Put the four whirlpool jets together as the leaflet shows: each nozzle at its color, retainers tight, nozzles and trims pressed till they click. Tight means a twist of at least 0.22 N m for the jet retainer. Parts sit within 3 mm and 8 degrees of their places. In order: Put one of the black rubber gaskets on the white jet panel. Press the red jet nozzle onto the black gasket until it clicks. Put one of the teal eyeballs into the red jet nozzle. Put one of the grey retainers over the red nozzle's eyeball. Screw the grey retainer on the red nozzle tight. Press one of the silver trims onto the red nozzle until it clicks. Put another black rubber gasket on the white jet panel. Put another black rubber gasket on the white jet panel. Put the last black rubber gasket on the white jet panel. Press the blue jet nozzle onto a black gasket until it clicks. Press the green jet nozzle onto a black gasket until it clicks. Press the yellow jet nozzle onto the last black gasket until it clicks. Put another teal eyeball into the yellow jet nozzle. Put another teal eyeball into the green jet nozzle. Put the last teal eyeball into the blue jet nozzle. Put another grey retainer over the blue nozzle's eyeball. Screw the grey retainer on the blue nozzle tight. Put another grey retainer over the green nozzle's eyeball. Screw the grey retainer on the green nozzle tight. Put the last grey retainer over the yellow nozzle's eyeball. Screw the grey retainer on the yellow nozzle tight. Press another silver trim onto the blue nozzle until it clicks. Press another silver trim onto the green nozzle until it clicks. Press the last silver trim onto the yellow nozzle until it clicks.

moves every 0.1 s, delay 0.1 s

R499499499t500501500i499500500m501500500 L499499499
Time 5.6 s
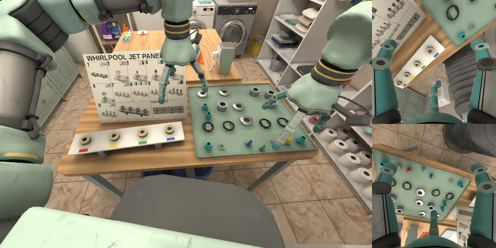C551 R570579311500600500401500515142t500418647i571541647m429541647e628540278 L496572346500600500599500485142t500582647i571459647m429459647e429521326 E508551

R503501503t500509500i492496500m508496500
R509504509500501500500t500512500i490494500m510494500
R519511519500502500500t500511500i491494500m509494500
R529517529500504500500t500508499i491495499m509495499
R537524537501505499500t500506500i491495500m509495500
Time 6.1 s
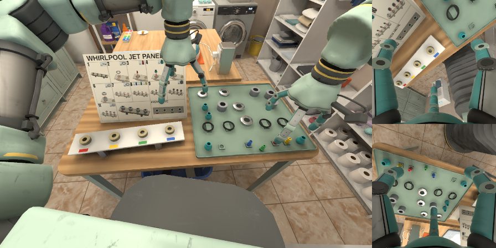C551 R575582317500600500401500517119t500432647i558534647m442534647e630541276 L496572346500600500599500485142t500582647i571459647m429459647e429521326 E508551

R542528542501505499500t500505500i491495500m509495500
R543530544501505499500t500506500i490494500m510494500
R544532544501505500500t500507500i490494500m510494500
R543534543500505500500t500508500i490494500m510494500
R542535543501505499500t500508500i490494500m510494500
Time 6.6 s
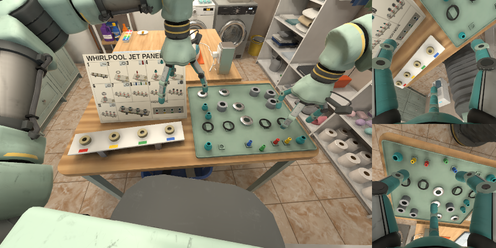C551 R593595334499600500403499524090t500443647i544525647m456525647e630547276 L496572346500600500599500485142t500582647i571459647m429459647e429521326 E508551

R541537542501505499500t500508500i496498500m504498500
R541538542501506499500t500508500i496498500m504498500
R539538540501506499500t500509500i497498500m503498500
R537537538501506499500t500503500i494496499m506496499
R531533532t500514497i479488494m521488494
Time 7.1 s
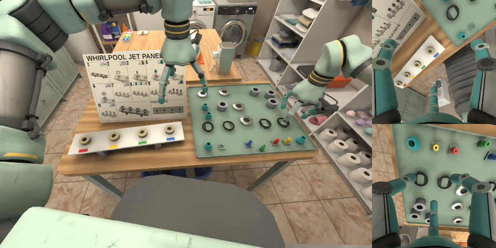C551 R608609350499600499405500531072t500454647i537521647m463521647e627552281 L496572346500600500599500485142t500582647i571459647m429459647e428521326 E508551

R524525525501503499500t500503499i497498499m503498499
R515516515t500515497i487493496m513493496
R506507508t500497502i510506503m490506503
hold
R499499500
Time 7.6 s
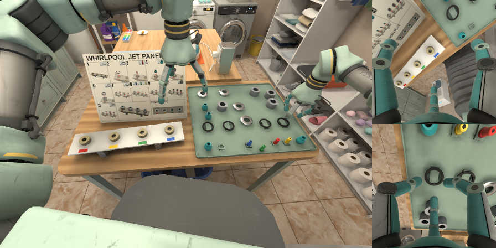C551 R617618358500600500406500534052t500463646i528516645m472516645e621557287 L495572346500600500599500485142t500582647i571459647m429459647e428521326 E508551

Rt500498500
Ri502501500m498501500
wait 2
R498497498
R497496498
hold
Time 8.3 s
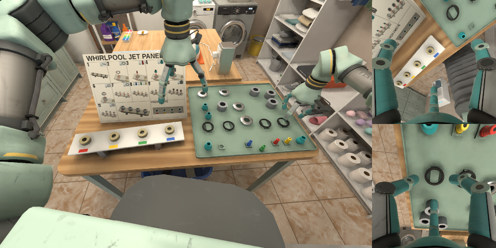C551 R617618358500600500406500534066t500459647i535520647m465520647e621557287 L496572346500600500599500485142t500582647i571459647m429459647e428521326 E508551

hold
R498498498500501500500
hold
hold
R499511499
R500523500
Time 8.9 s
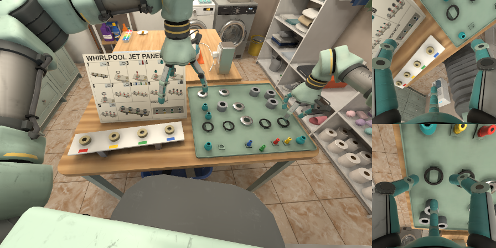C551 R616617358500600500406500535066t500459647i535520647m465520647e621557287 L496572346500600500599500485142t500582647i571459647m429459647e428521326 E508551

R499533500
R499533500t500504500i496498500m504498500
R499527499t500505500i495497500m505497500
R499518499t500505500
R498509499t500505500i495497500m505497500
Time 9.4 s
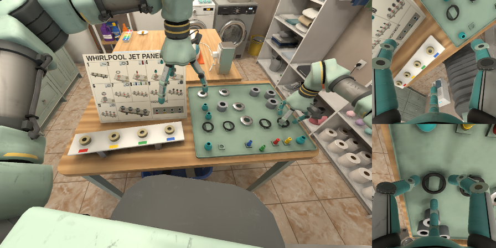C551 R617629358500600500406500535060t500462647i533519647m467519647e619563288 L496572346500600500599500485142t500582647i571459647m429459647e428521326 E508551

R498504499t500505500i495497500m505497500
Rt500505500i495497500m505497500
R499500499t500501500i499499500m501499500
Rt500506498i492496497m507496497
Rt500511496i486492494m514492494
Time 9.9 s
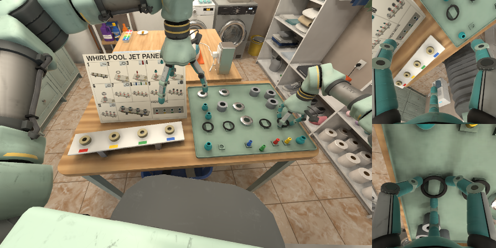C551 R617631359500600500406500535051t500467647i529516647m471516647e619565288 L496572346500600500599500485142t500582647i571459647m429459647e429521326 E508551

Rt500514495i482490493m517490493
hold
hold
R498491497500498500500
R497482496500495500500
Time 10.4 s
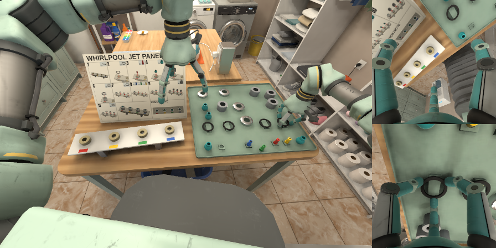C551 R616632359500600500406500535047t500468646i527516646m472516646e619565288 L496572346500600500599500485142t500582647i571459647m429459647e428521326 E508551

R491470490500490500500
R484461483500486500500
R476457474500483500500
R470456468500481500500
R466458464500480500500
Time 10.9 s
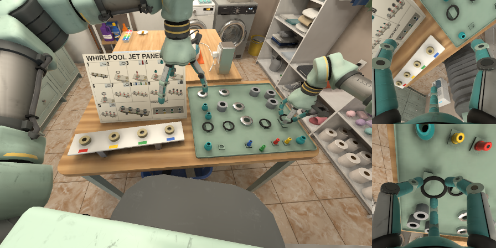C551 R611619353500600500402500519047t500468646i527516646m472516646e623559284 L496572346500600500599500485142t500582647i571459647m429459647e428521326 E508551

R465460463499480500500
R466464464499481500500
R468467466499482501500
R474474472499485501500
R481481479499489501500
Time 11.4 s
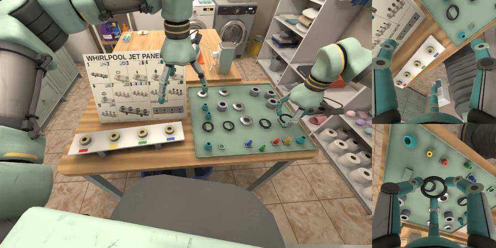C551 R598605339500600500400500492047t500468646i527516646m472516646e630551277 L496572346500600500599500485142t500582647i571459647m429459647e428521326 E508551

R488489487499493500500
hold
R497497497500499500500
Ri485489494m517491494
hold
